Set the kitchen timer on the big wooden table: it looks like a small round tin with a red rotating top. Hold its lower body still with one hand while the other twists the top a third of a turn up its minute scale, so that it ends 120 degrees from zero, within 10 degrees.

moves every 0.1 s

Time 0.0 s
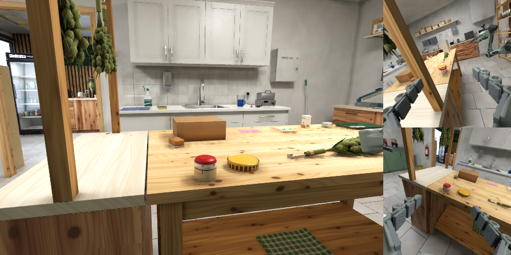C511 R559513314446529579583504555116e627572271 L416507327593507537537510407116e371570253

R500500500500500500497
R497503504500498499500 L507503501500499500500
R493507511499496498492 L517508503499497501493
R491508521498493496500 L529514506497494502500
R490508530497490495490 L539518508496492502492
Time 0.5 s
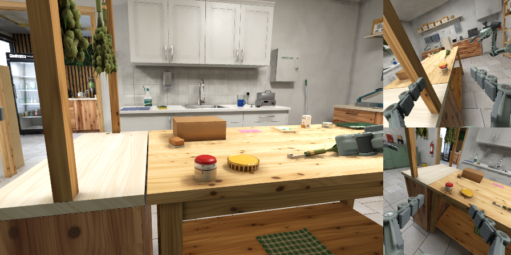C511 R556515319443532575580502560108e627573271 L423511329590509542541508409109e371572250

R490508535497489495500 L544520510496492502500
R491507537497489495494 L544521511497492502495
R491506537498488495500 L544522512497491502500
R490506537498488495494 L544522512496491502495
R492505533499490496500 L539519511497492502500e503500508
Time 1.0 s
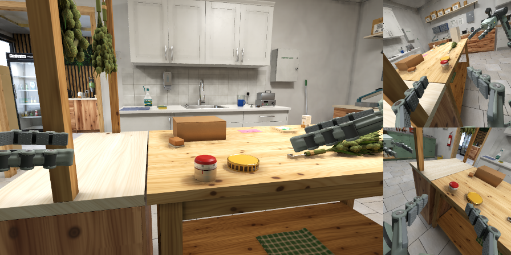C511 R550520341430544556563499578093e632560270 L450523335581517556556504417097e371574249

R494503526499492497500 L530515510498494501500
R492502521499493498500e510456490 L525512509498495501500
R494503519500493498495e512434474 L523511509498495501495
R497503516500494499500e507415463 L521510508498496501500
R497501516500496499500e495419475 L518509507499496501500
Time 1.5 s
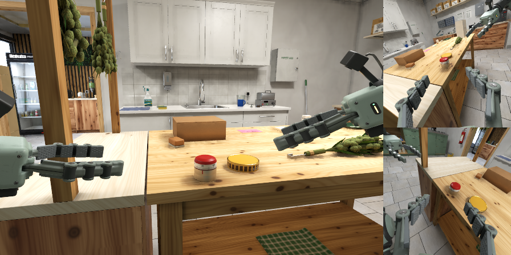C511 R548522352426549546551498586088e637527259 L463530340575521563564503423092e374574255

R498499517500498499500e490447494 L515508508499496501500
R496502516500496499500e490470508 L516508508499497501500
R496502516500495499496e490478512 L517509509498497501497
R493503522499493498500e484472521 L524513513498494501500
R489505530499490497500e478470533 L532517520498492501500
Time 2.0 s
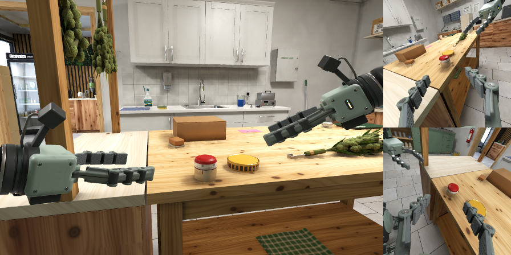C511 R545523363423552536542498591084e631505263 L475535346569524569570502429089e379575264

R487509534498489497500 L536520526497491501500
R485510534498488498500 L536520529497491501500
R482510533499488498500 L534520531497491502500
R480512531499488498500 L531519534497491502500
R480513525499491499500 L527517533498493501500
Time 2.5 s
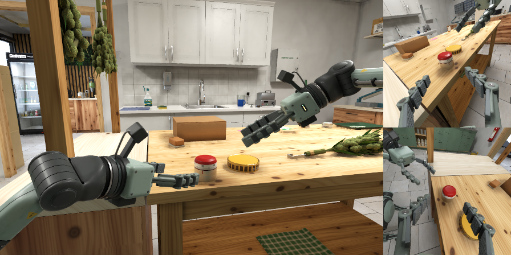C511 R535529380419557515519500598084e614496288 L494546363556530577581500441089e399580282

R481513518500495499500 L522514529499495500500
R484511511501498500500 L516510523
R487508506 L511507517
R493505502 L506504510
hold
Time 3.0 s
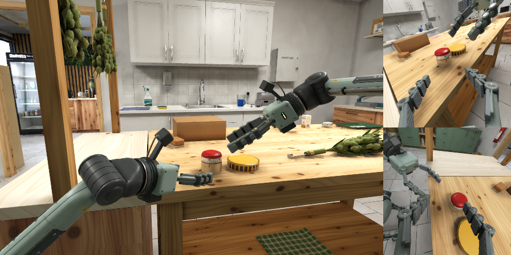C511 R528534385419557513516500599084e607497297 L500550372554530579583500444089e409581288

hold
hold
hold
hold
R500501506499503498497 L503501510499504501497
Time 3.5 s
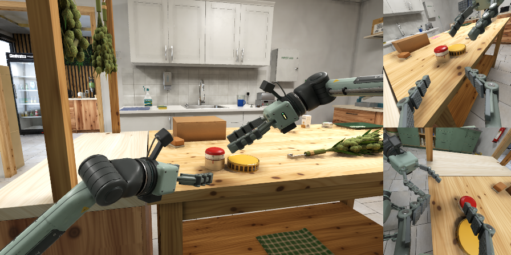C511 R529534385419557514517500599084e607497297 L501550373554531578582500443089e409581288

R500502512499506497496 L507502521499507501496
R499503517499508496500 L510502528500510500500
R498504518499509496500 L513502530500512500496
R498505519499509496494 L513502532500512500500
R497506519499509496495 L513502532501511499500
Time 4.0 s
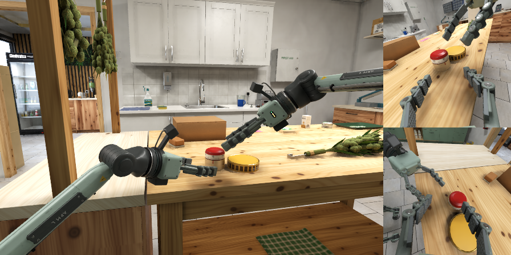C511 R528536395427563524532501595076e601493299 L507552389569532565569500428083e413574294

R496507518499509496500 L515504532501507499500
R495508517499509496500 L516505530501503500500
R493509516 L517505525
R491510515500502499500 L514505521500500500500
R491511512 L511504515
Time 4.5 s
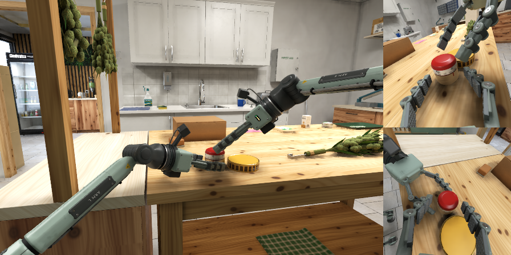C511 R524541403432567530541501591075e593492304 L515554403572531562565500424083e424568301

R490509508 L508503509500499500469
R492506505 L504501504
R495505503 L502500501
R498503501
R499501500
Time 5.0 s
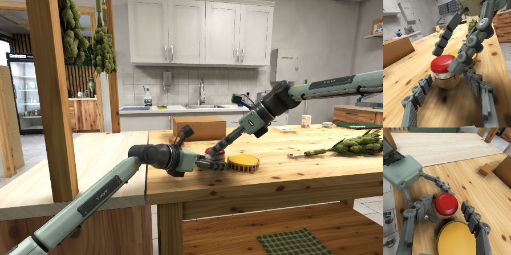C511 R521544406432567530541500591075e590494307 L517555404572531562566500425075e427568302

hold
R500500500500500500477
hold
hold
hold
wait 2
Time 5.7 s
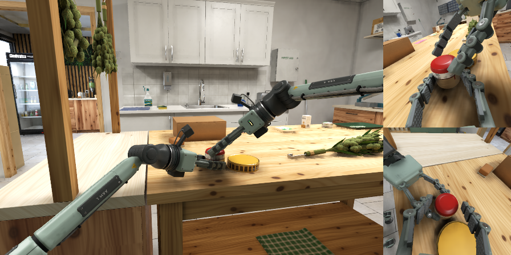C511 R521544406432567530541500591074e590494307 L517555404572531562566500425061e427568302

hold
hold
hold
hold
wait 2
R500500500500506500500e506497494
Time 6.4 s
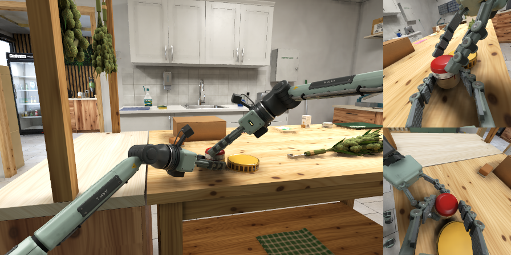C511 R521544406432567530541500591061e590494307 L517555404572531562566500425061e427568302

R500500499500512500500
R500500499500516500500e509490487
R499500499500518500500e506489487 L500500500500500500500
R499500499500518500500e500485488
R499500499500518500500e493481489
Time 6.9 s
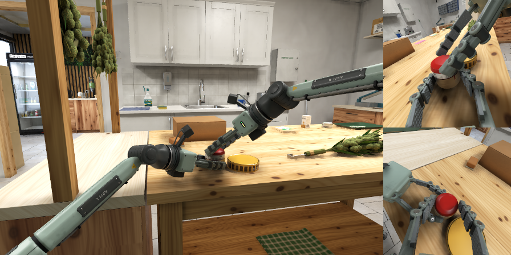C511 R521544405445567550567500575061e593487300 L517555404572531562565500424061e427568302

R499500500500518500500e486479489
R499501499499518500500e487484492
R499501499499518500500e494492496
R499501499499518500500e499499501
R499501499499519500500e500505505
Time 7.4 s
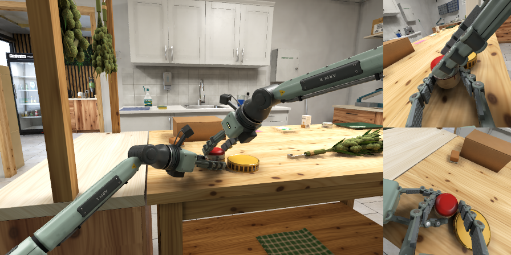C511 R520544404465567566588499547061e588480297 L517555404572531562565500424061e427568302

R499501500499519500500e500508508
R499501500499519501500e500511511
R499501500499519501500e499514514
R499501500500515501500e498514513
R500501500500511501511e499511510
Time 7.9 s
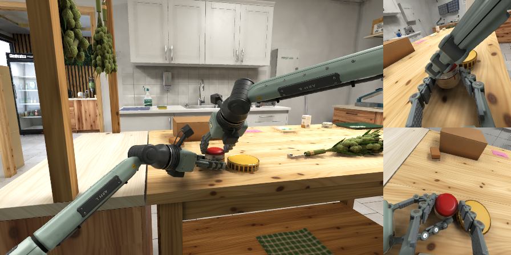C511 R520543404488567574599499516061e586484302 L517555404572531562566500425061e427568302

hold
R500501501499502500500
hold
hold
hold
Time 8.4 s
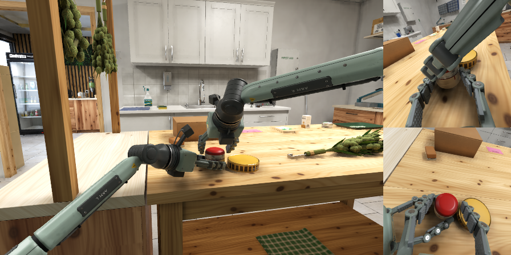C511 R520544404494567574600500508072e585486304 L517555404572531562566500424061e427568302

hold
R500499500500495500500e513510501
R501500500500489500500e523519502
R503501500500485500500
R501500500500482501500
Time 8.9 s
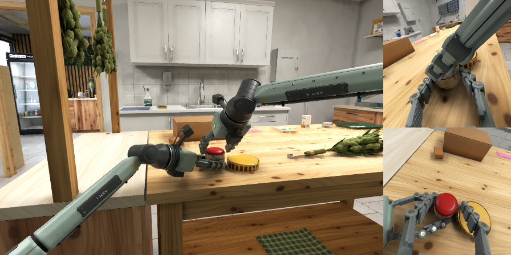C511 R520543404481567572597500526072e593491304 L517555404572531562566500424061e427568302

R501500500500481501500
R502500501500481500500
R501500501500480500500
R501500501500480500500
R502500501501480500500
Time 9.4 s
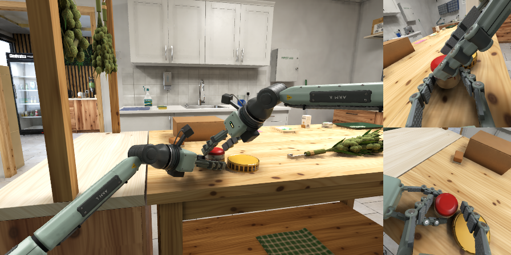C511 R521543405456567560581500559072e602501303 L517555404572531562566500424061e427568302

R501500501501480500500e506516504
R501501501500481500500e500509505
R501500501500481500500e496506506
R501500501500480500500e493506508
R500500501500480500500e490506510
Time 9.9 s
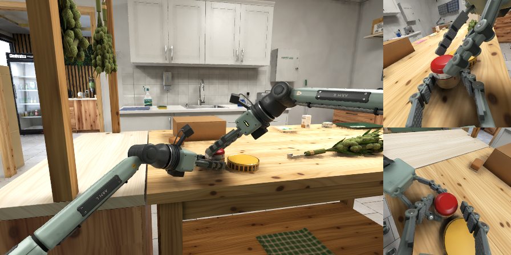C511 R521543405437567539553500585072e602507307 L517555404572531562566500424061e427568302

R499500501501484500500e489503510
R500500501501489500500
R500500500500494500500
hold
hold
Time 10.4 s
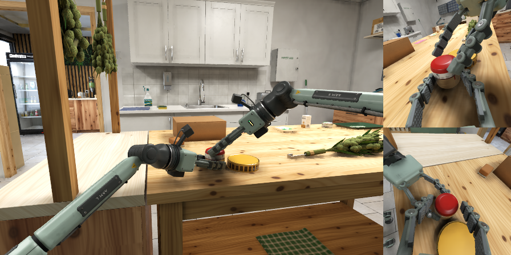C511 R521544405432567530540500591072e599509310 L517555404572531562566500424061e427568302

R500500500500501500480
hold
hold
hold
hold
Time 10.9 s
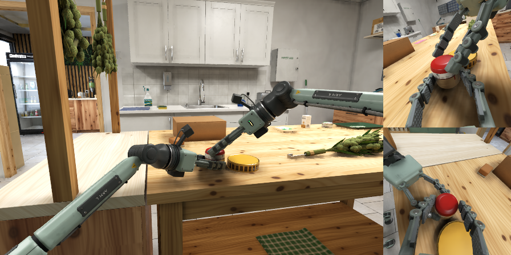C511 R521544405432567531541500591061e599509310 L517555404572531562565500424061e427568302

R500500500
hold
R500500500500504500500
R500500499500510500500
R499500499500515500500
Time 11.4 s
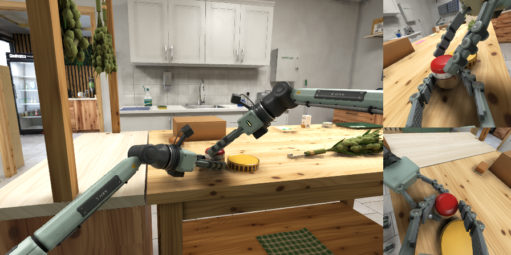C511 R521544405436567538551500586061e600507308 L517555404572531562565500424061e427568302

R499500499500518500500
R499500499500519500500
R499500499500519500500
R499500499499519499500
R499500499499519499500
